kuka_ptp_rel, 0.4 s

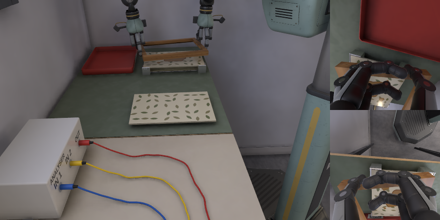R joints 98 11 -107 94 -69 7 21, 512 11 81, 1 8 -100, -88 47 3, 90, tips 0 -55 145, 23 -22 97, 0 53 147, -23 -22 97. L joints 100 25 -124 56 -71 29 -85, 658 291 85, -6 -6 -100, 89 -45 -3, 90, tips 0 55 145, 23 22 98, 0 -53 147, -23 22 98. Torso joints 759. Base. Camera -395 952 497, 68 -52 -52, -62 -78 -4

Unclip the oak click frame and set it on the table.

R: PTP_REL {A1 1.64, A2 -2.20, A3 -7.72, A4 -15.84, A5 4.52, A6 10.25, A7 -25.91}
L: PTP_REL {A1 -2.19, A2 0.34, A3 3.82, A4 -1.03, A5 -0.56, A6 -2.87, A7 12.92}
L: GRIP(89.7)
